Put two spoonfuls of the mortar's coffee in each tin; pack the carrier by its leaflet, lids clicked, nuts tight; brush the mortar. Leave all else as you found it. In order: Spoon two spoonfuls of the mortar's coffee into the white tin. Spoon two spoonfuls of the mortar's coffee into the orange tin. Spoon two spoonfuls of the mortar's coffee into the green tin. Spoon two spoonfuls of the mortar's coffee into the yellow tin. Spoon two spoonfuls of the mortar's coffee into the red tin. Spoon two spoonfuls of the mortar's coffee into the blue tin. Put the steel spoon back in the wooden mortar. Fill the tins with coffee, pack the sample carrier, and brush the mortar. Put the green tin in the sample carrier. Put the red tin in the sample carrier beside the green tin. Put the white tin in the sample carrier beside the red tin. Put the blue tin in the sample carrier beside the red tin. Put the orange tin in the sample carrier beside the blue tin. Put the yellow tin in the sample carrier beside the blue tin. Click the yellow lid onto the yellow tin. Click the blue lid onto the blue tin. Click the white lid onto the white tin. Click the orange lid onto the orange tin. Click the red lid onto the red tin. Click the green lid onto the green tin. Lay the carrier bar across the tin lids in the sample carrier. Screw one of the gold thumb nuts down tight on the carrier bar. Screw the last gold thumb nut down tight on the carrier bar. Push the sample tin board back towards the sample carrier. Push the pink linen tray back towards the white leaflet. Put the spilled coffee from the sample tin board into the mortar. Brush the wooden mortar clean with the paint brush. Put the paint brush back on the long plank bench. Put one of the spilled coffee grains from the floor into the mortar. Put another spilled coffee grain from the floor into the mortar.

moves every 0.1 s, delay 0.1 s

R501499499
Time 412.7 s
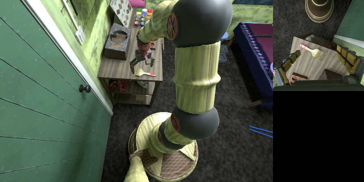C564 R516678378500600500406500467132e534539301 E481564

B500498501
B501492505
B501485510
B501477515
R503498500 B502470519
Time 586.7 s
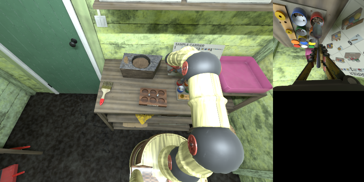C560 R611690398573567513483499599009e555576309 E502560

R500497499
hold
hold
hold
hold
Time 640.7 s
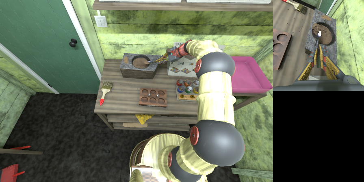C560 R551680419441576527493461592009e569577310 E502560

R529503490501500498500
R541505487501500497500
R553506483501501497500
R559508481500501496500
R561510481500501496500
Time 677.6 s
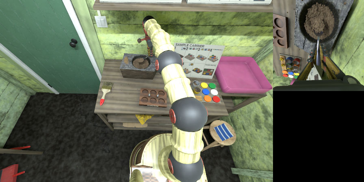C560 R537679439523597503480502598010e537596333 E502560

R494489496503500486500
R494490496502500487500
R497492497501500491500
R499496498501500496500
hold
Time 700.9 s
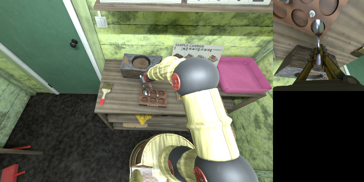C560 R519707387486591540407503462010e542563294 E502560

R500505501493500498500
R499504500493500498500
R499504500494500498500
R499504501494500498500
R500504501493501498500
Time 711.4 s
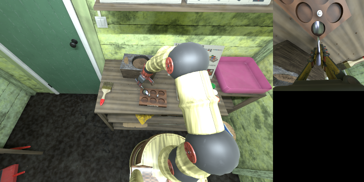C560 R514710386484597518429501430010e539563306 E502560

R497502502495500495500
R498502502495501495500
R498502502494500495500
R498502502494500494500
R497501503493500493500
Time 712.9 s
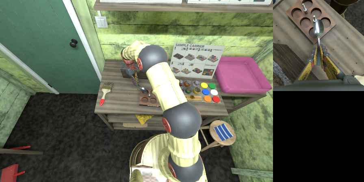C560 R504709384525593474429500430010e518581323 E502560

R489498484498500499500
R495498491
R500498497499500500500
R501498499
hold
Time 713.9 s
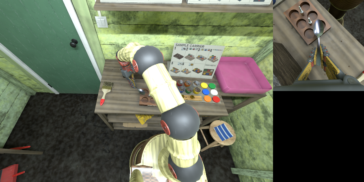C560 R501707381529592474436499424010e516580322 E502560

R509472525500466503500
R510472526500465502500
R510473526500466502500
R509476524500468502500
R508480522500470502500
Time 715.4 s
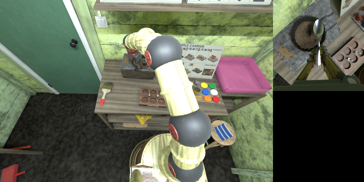C560 R512685416522596520575496434010e527566316 E502560

R505498513500482502500
R506498513500482502500
R505498512501482501500
R505498512501482501500
R505499512500482502500
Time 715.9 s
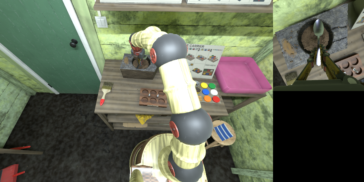C560 R514685423512596525592498461010e530566317 E502560

R504501510500485502500
R504503509500488501500
R503505505500492500500
R501507501500496500500
R501509499
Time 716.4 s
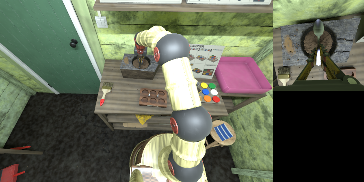C560 R515688429504597526599500486010e533569321 E502560

R501508499
R501504499501500501500
hold
hold
hold
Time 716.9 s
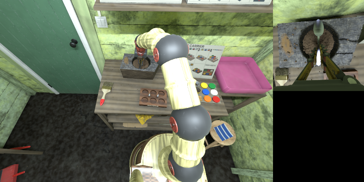C560 R515692429503596526599501487010e534570322 E502560

R501498499
hold
hold
R502497499
hold
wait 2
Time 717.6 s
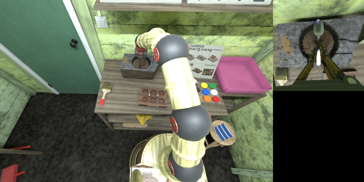C560 R516692429503596526599501487010e534570322 E502560

R501498499500500500514
hold
hold
hold
hold
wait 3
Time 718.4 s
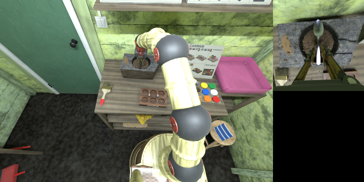C560 R516691429503596526599501487024e534570322 E502560

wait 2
R501496498
R501491497
R500484496
R500478495
R501478495
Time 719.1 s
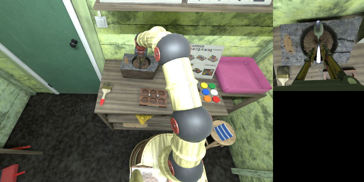C560 R515686428503596526599501487024e534567319 E502560

R501482496
R501489497
hold
hold
hold
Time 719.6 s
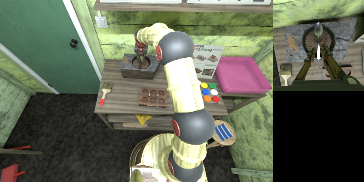C560 R515681427503596526599501487024e534564318 E502560

hold
R508498495500504500540
R517498491500509501500
R531499485499516503500
R543499480498524504500
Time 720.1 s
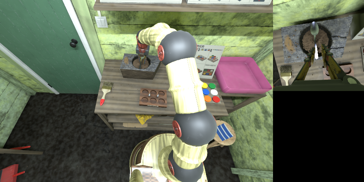C560 R520681424504597526597502477026e536563316 E502560

R551499476498529504500
R554500474498531504500
R555501473498531504500
R555502474498531504500
R555504474497531504500
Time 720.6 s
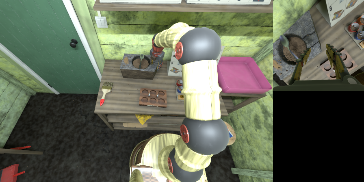C560 R548682411508598519570508429064e546557310 E502560

R554506475497531504500
R554510475498531503500
R553513474498530503500
R552515474497530504500
R552516476498530504500
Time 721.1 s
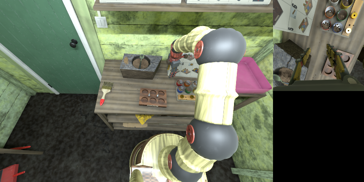C560 R579689397508599509513508401064e561556307 E502560

R551520476498529503500
R550522476498528503500
R550523476498529503500
R549522476498529504500
R546521477498526503500
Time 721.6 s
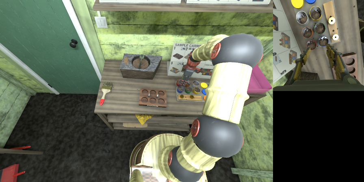C560 R604701385504600503463504407064e573560309 E502560

R542519479498524502500
R530513485499518501500
R517507490500511501500
R506502495
hold
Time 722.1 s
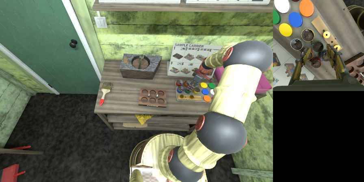C560 R620709377499600500434500425064e585566309 E502560

hold
hold
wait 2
R498498499
hold
hold
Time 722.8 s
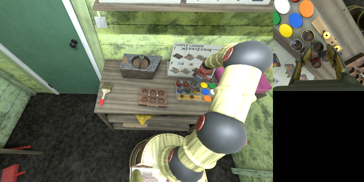C560 R620709377500600500434500424064e585566309 E502560

hold
R499505501
R499512502499501500500
R499517502
R499516502
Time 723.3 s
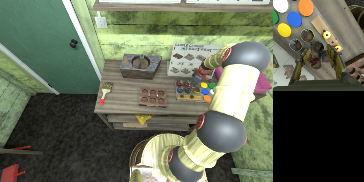C560 R620713378500600499434499425064e586570313 E502560

R499515500
R499511499
R499505499
hold
hold
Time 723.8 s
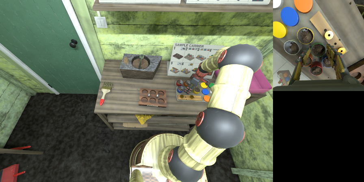C560 R620720378500600499434499425064e587573314 E502560

hold
R499498499501500500476
hold
hold
hold
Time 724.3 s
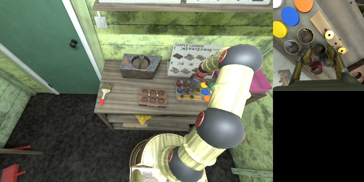C560 R620720378500600500434500425064e587573314 E502560

hold
hold
hold
hold
hold
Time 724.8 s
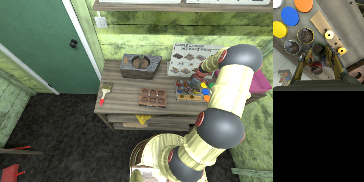C560 R620720378500600500434500425054e587573314 E502560

hold
R499497499
R500491499
R499483499
R495474499500501500500
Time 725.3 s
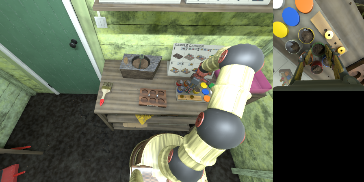C560 R620718378500600500434500425053e587572314 E502560

R487470498499504500500
R468476498499512500500
R448486497500519500500
R439491496500522500500
R439490496500522500500
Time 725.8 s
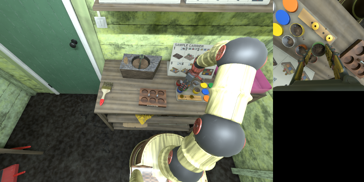C560 R600706377501600500417501444053e575561308 E502560

R440491496499522501500
R440493496499522502500
R440495496500522502500
R440497496500523501500
R440500496500523501500
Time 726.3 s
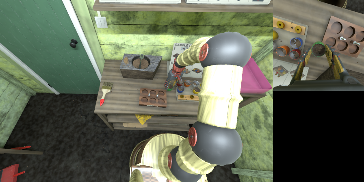C560 R568704376501600500401501484053e559557305 E502560

R440502497500522501500
R441503497500522501500
R441504496500522501500
R444505496500521502500
R450505497500519502500
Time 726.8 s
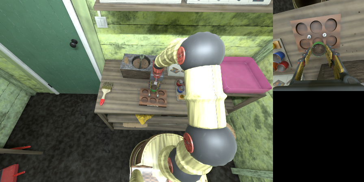C560 R539706375501600500402502521053e547557306 E502560

R464503498500514501500
R478501498500509501500
R491500499
hold
hold
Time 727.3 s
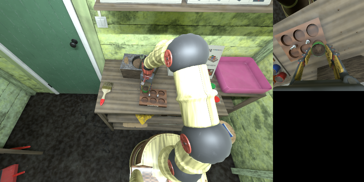C560 R525708374500600499408501539053e539559307 E502560

hold
hold
hold
R501498499
R502498499
hold
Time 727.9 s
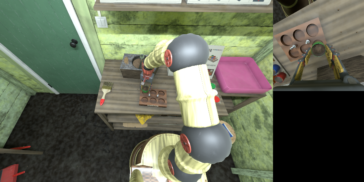C560 R525708374500600499408500539053e539559307 E502560

hold
hold
R501504498500501501500
R502510497
R502513497499500501500
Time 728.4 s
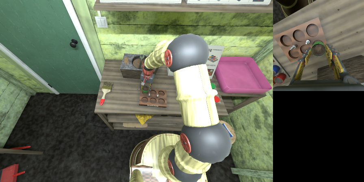C560 R525710374499600499408500540053e539560308 E502560

R501512498
R501512499500500501500
R501511499
R501510499
R501508499
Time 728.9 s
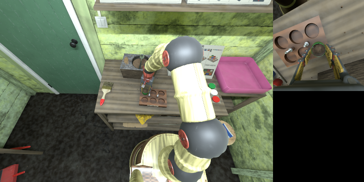C560 R525717374498600498408499540053e538564312 E502560

R501504499
hold
hold
R501499499500500500510
hold
hold
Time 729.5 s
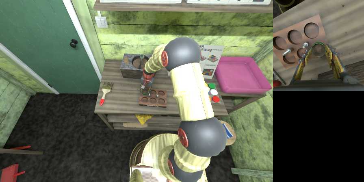C560 R525719374498600498408499540053e538565313 E502560

hold
hold
hold
R501497499
R501491499
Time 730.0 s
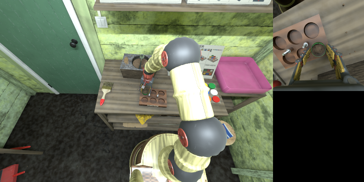C560 R525719374498600498408499540064e538565312 E502560

R502484499
R508478501500501500500
R518478504500503500500
R535486510500505500500
R550494514500507500500
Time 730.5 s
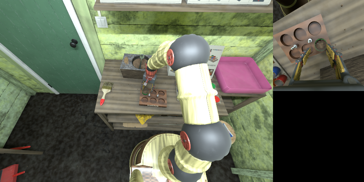C560 R534710377498600499410499543064e544561310 E502560

R557499516500509500500
R557498516500509499500
R556498514500509498500
R556498515501508498500
R557498516501508499500
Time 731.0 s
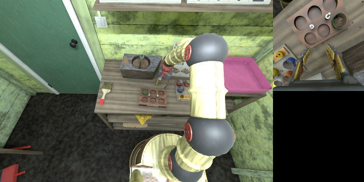C560 R564710385499600499418499557064e558563314 E502560

R557498516500509499500
R557498516500509499500
R556498516501508499500
R553498514501508498500
R546498512501507498500
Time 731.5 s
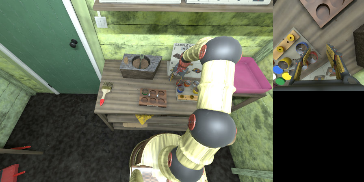C560 R594710393499600499428500570064e573569318 E502560

R533498509501505499500
R520498505500503499500
R508498502
R501498501
hold
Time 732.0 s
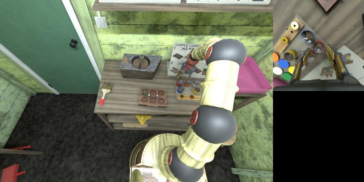C560 R604710396500600499432500573064e578572320 E502560

R499498499
hold
hold
R499498499
R498498499
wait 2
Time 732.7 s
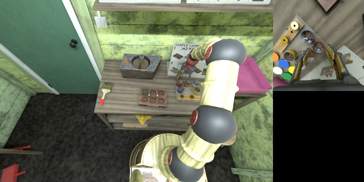C560 R604710396500600500432500573064e577572320 E502560

hold
R500504500
R501510501
R501516501
R501517500
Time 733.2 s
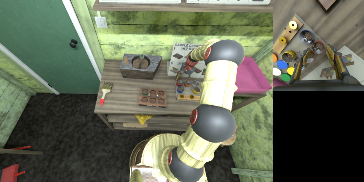C560 R604713397500600500432500573064e578574321 E502560

R500515499
R500511499
R499505498
hold
R499498499
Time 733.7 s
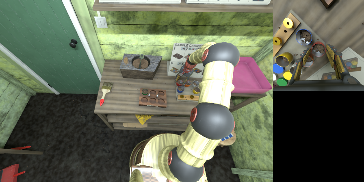C560 R604720397500600500432500573064e579578324 E502560

hold
R500498499501500500476
R500498499
hold
hold
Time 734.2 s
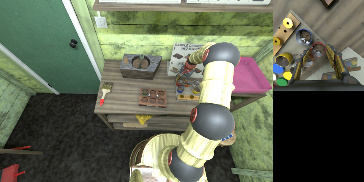C560 R604720397500600500432500573064e579578323 E502560

hold
hold
hold
hold
hold
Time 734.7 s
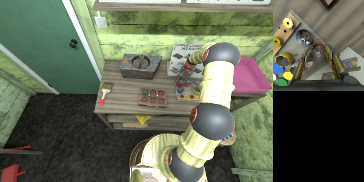C560 R604720397500600500432500573054e579578323 E502560

hold
R499497499
R499491499
R499482499
R495474497500501500500
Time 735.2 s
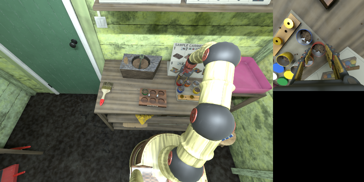C560 R604717397500600501432499573053e578576322 E502560

R487471494499503500500
R469477487499508500500
R451486480499512500500
R443492476500513500500
R443491477500513501500
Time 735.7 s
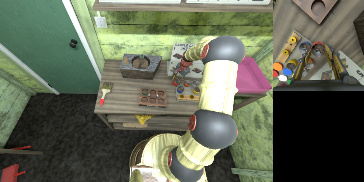C560 R588707391501600500443500582053e571567316 E502560

R443491476499513501500
R444491477499514501500
R444491477500514501500
R445492477500513501500
R450498479499512501500
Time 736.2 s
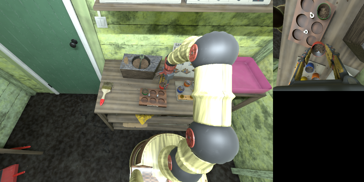C560 R555703378501600501468500595053e553556305 E502560

R458504482499510502500
R473510488499506502500
R488512494500503501500
R497508498
hold
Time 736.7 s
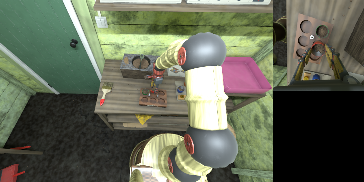C560 R542707372500600500478500598053e547557305 E502560

hold
hold
hold
hold
R502499499
